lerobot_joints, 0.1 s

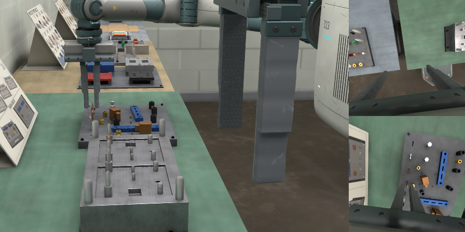R joints 88 57 -85 92 -91 93 -54, 627 -411 61, 0 0 -100, -100 1 0, 16. L joints 126 77 -95 108 -72 115 -145, 446 503 278, 0 0 -100, 0 -100 0, 128. Torso joints 665. Base. Camera 570 937 435, -12 -95 -29, -99 12 1
{"right_j1.pos": 87.6, "right_j2.pos": 56.9, "right_j3.pos": -84.6, "right_j4.pos": 92.4, "right_j5.pos": -91.0, "right_j6.pos": 93.3, "right_j7.pos": -54.1, "right_grip.pos": 12, "left_j1.pos": 125.6, "left_j2.pos": 76.5, "left_j3.pos": -94.9, "left_j4.pos": 107.6, "left_j5.pos": -72.1, "left_j6.pos": 115.5, "left_j7.pos": -145.2, "left_grip.pos": 100, "t1.pos": 664.9, "forward.pos": 0.0, "left.pos": 0.0, "turn_left.pos": 0.0}

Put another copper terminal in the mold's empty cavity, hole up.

{"right_j1.pos": 87.2, "right_j2.pos": 56.9, "right_j3.pos": -84.7, "right_j4.pos": 92.5, "right_j5.pos": -91.3, "right_j6.pos": 92.9, "right_j7.pos": -54.0, "right_grip.pos": 13, "left_j1.pos": 125.6, "left_j2.pos": 76.5, "left_j3.pos": -94.9, "left_j4.pos": 107.6, "left_j5.pos": -72.1, "left_j6.pos": 115.5, "left_j7.pos": -145.2, "left_grip.pos": 100, "t1.pos": 664.9, "forward.pos": 0.0, "left.pos": -0.2, "turn_left.pos": 0.0}
